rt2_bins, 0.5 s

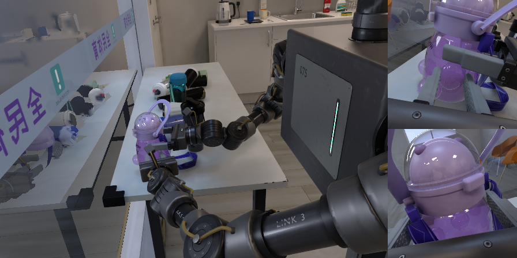R 489 -432 132, 99 -11 -7, -11 -99 -1, 103. L 484 -367 98, 20 -97 -14, -98 -20 1, 35. Camera 377 501 618, -3 -90 -44, -100 7 -7

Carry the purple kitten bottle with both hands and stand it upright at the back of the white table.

0 130 127 128 128 128 128 43 130 128 128 128 128 128 179
